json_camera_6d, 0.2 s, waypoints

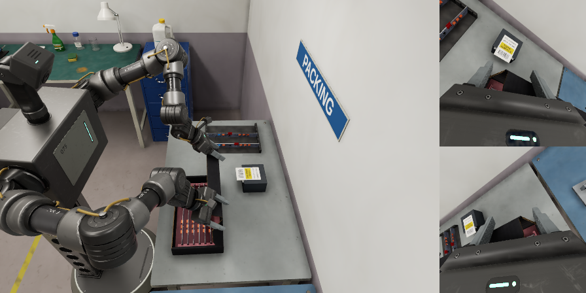R 13 239 936, 69 48 55, -18 84 -51, 81. L -4 25 1146, 69 48 54, 29 50 -81, 80. Base. Camera 1086, 2 -70 -71
{"right": {"position": [0.013, 0.239, 0.936], "rotation": [0.704, -0.250, -0.665, -0.180, 0.842, -0.508], "gripper": 0.081}, "left": {"position": [-0.004, 0.025, 1.146], "rotation": [0.661, -0.720, -0.211, 0.291, 0.505, -0.813], "gripper": 0.080}, "base": [0.000, 0.000, 0.000]}

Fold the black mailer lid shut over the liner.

{"right": {"position": [-0.003, 0.229, 0.952], "rotation": [0.702, -0.250, -0.667, -0.179, 0.844, -0.506], "gripper": 0.080}, "left": {"position": [-0.018, 0.044, 1.134], "rotation": [0.660, -0.721, -0.212, 0.289, 0.503, -0.814], "gripper": 0.080}, "base": [0.000, 0.000, 0.000]}
